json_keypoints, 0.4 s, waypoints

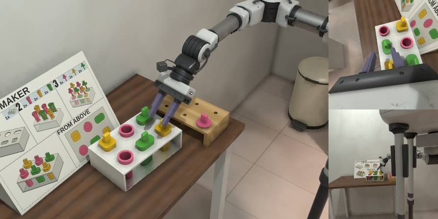R 357 640 165, -29 64 -71, 91 41 1, 42. Base. Camera -527 980 998, 71 -29 -65, -38 -92 -1
{"arm": {"points": [391.2, 562.7, 250.1, 328.5, 627.0, 164.8, 385.0, 652.7, 165.1]}, "base": [0.0, 0.0, 0.000]}

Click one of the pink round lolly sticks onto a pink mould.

{"arm": {"points": [426.6, 408.2, 229.3, 357.8, 466.5, 144.1, 412.4, 497.1, 144.0]}}
